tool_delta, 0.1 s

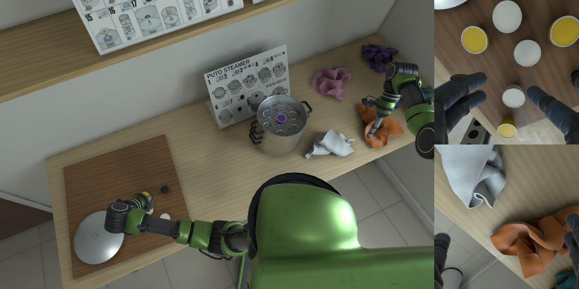R 612 950 563, 1 100 7, 21 -7 97, 126, tips 0 -75 146, 12 74 147, -12 74 147. L -330 1016 182, -2 100 -8, 30 8 95, 45, tips 0 32 145, 12 -31 146, -12 -31 146. Base. Camera 1131, -4 90 43, 100 5 0

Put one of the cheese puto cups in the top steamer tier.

R500500500 L537454530500499495501t500499500i500501500m500500500 B500500500
